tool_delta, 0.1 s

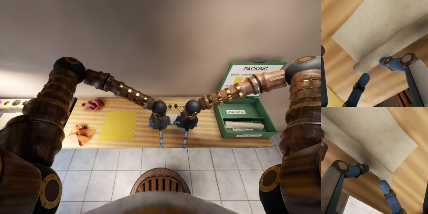R 168 813 376, 0 100 8, 99 1 -11, 40, tips 0 -30 179, 146 0 158, 0 30 179, -146 0 157. L -7 821 380, 0 100 10, 99 -1 11, 39, tips 0 29 178, 143 0 160, 0 -30 178, -145 0 159. Base. Head 0 56. Camera 871, 0 83 56, 100 0 0

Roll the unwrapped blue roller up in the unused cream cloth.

R497501505500500500499i500500500m500500500r500500500 L500500502501500500503t500503502i504500496m500500500r498500499 B500500500
